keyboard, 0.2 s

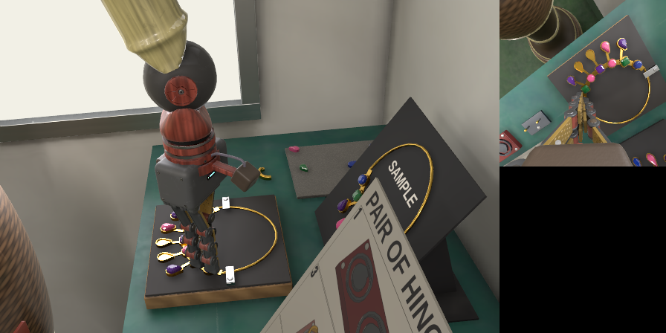R -93 510 537, 0 100 0, 49 0 87, 0. Camera 567, -3 55 83, 100 6 0

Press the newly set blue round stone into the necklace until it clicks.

> a1 f6
